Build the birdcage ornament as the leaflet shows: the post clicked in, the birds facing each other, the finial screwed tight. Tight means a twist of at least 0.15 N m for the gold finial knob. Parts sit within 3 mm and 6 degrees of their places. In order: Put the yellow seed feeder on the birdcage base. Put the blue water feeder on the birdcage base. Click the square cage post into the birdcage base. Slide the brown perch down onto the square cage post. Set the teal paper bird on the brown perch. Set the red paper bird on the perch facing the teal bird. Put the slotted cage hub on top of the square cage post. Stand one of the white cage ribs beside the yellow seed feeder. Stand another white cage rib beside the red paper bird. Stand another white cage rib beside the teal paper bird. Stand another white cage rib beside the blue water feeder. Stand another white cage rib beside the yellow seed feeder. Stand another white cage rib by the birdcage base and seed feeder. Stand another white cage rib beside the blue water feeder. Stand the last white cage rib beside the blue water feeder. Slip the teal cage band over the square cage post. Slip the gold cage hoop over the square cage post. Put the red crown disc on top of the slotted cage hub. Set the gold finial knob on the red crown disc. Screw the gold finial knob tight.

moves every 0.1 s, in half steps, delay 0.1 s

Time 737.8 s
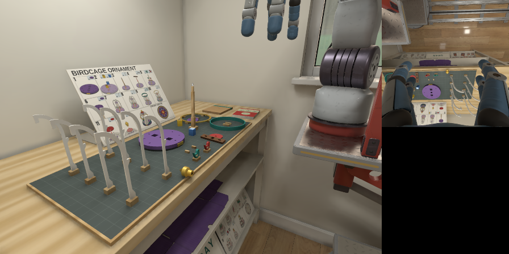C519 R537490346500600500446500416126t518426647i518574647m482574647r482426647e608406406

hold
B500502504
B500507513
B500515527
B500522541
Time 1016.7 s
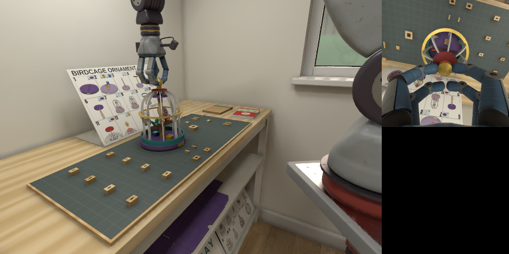C519 R472522427500600500457500410021t518481631i518518631m482509627r482491627e539423372

R513500512500624500500t500502499m500504502r500496502
R516500509501624498500i500496498
R518502508501624498500
R518502503500624500500t500503499i500494498r500500499
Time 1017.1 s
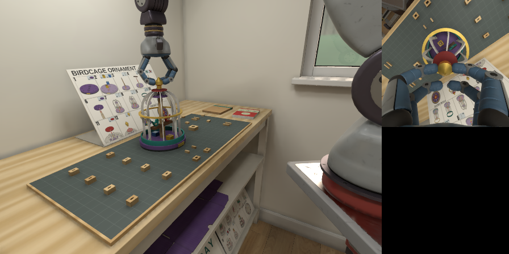C519 R474522430501600500403501476022t518481631i518519631m482513629r482487629e540422373

R519500500500626500500t500504498i500493497m500498498r500502498
R519500493500626500500t500505498i500491497m500496498r500504498
R516500490500624500500t500506497i500490496m500496498r500504498
R512500487500624500500m500497499
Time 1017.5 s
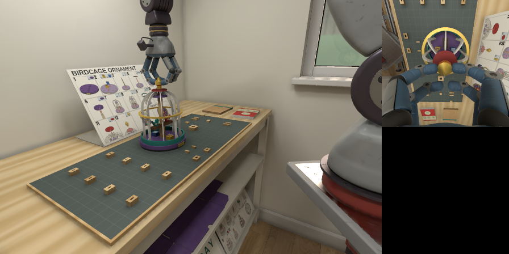C519 R478522429500600500420500561021t518481631i518518631m482511628r482489628e543421372

R509500484500624500500
R508500482500624500500i500492497r500500501
R503500482500626500500t500505498i500493497m500501501r500499501
R497500482501626498500t500504498i500494497m500502501r500498501
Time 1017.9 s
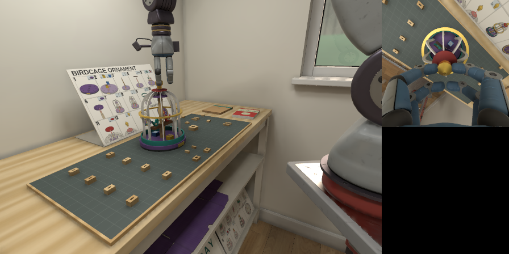C519 R480522426500600500496500600021t518481631i518518631m482509627r482491627e545419370

R495502482501624498500t500503499i500495498m500503502r500497502
R490502484500624500500i500496498m500504501r500496501
R487500488500626500500t500502499r500497501
R484502491500626500500t500503499
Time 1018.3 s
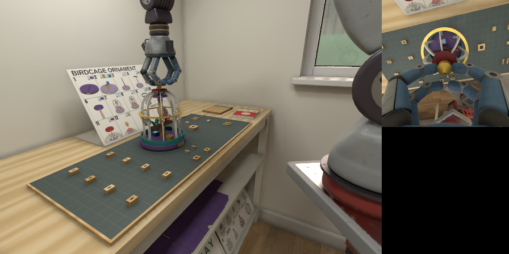C519 R478522422500600500582500557021t518480631i518518631m482513629r482487629e544419368

R483502493500624500500i500497499m500501500r500500501
R482500498500624500500t500501500i500499500m500499500r500501500
R483500501500608500500t500499500i500501500m500499500
R496502501500526500500m500499500r500500499
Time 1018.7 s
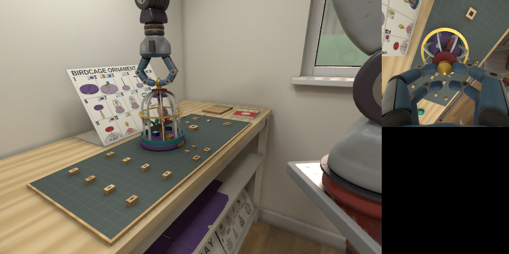C519 R475522421500600500599500484022t518480631i518519631m482513629r482487629e543419368

R511502497500436500500t500499500i500501500m500501500r500499500
R519500500500388500500t500499500i500501500m500502500r500498500
R518500503500376500500t500497500i500503500m500504500r500496500
R516500509500376500500t500495500i500505500m500508501r500492501
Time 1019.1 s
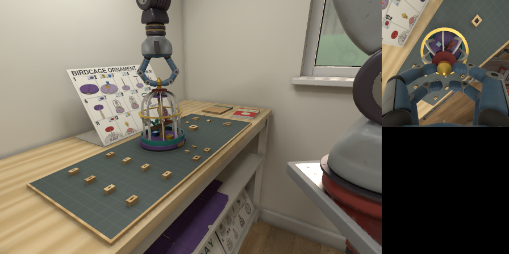C519 R477523421500600500597500526025t518478631i518520631m482514629r482486629e543419368

R515498513500376500500t500497499i500503499m500508501r500492501
R512498514500376500500t500500499m500506501
R507500517500374500500t500502500m500503501r500497501
R505502518500374500500
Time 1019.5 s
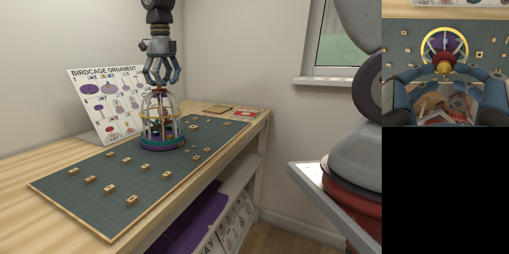C519 R480522424500600500541500591032t518475630i518523630m482522630r482478630e545418368

R500500519500376500500
R497500518500376500500
R493500517498376499500
R489500515498376499500
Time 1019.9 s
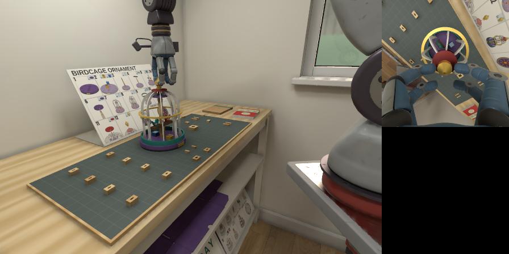C519 R480522428500600500455500589030t518477631i518523630m482522630r482478630e544419370

R486500512500376500500
R483500507500374500500
R482500505500374500500
R481502500500376500500
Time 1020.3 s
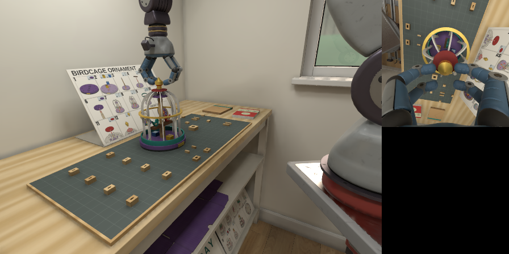C519 R476522430501600500402501521030t518477631i518523630m482522630r482478630e542421372

R482500497500376500500
R483500493500376500500
R485500489500376500500
R488500486500376500500
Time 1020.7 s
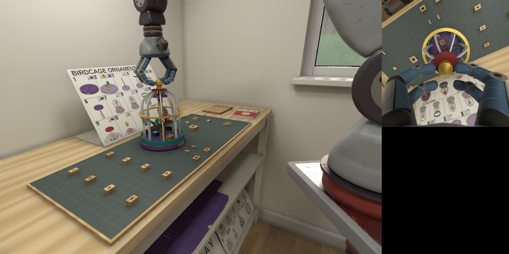C519 R473523429500600500429501429030t518477631i518523630m482522630r482478630e539423372

R490500484500374500500
R495500482498376499500
R500500481498376499500t500503499i500499500m500498500r500502500
R503500482500376500500t500506499i500496500m500495500r500505500
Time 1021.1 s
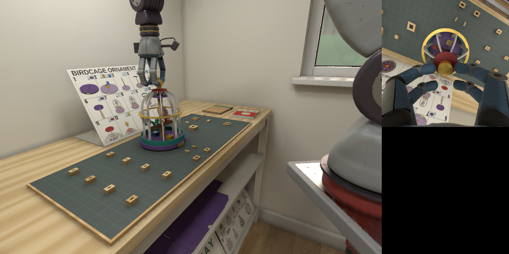C519 R471523426501600500499500400030t518477631i518523630m482522630r482478630e539422371

R505500483499384502500t500506500
R504500489500424500500i500496500m500495500r500505500
R504500495500470500500t500498500i500496500
R501500498t500499499i500498499m500499499r500501499
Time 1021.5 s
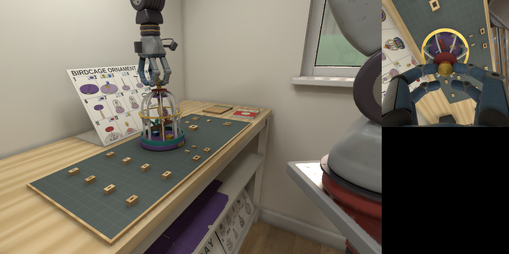C519 R472522423500600500561500421023t518481631i518520630m482517630r482483630e540421369

R500500500t500502498i500496498m500496498r500504498
R498500499500500500500t500505497i500495497m500495497r500505497
Rt500503499i500498499m500498499r500502499
R499500504500526500500t500503499i500497499m500499500r500501500
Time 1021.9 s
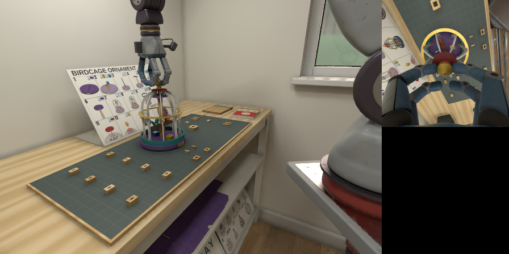C519 R472523423500600500562500421022t518480630i518519630m482513628r482487628e540421369

R495500511500574500500
R493500515500610500500
R497500518500622500500t500503499i500496499m500499500r500501500
R501500517500624500500t500504499i500495499m500498500r500502500
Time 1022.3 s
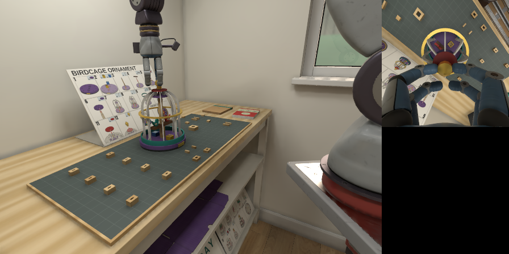C519 R471523425500600500511500401022t518481630i518519630m482513629r482487629e540422370

R505500518500626500500t500505498i500494498m500498499r500502499
R508500515500626500500i500493498m500497499r500503499
R512500514500624500500i500493497
R513500511500624500500t500506497i500492496m500497498r500503498
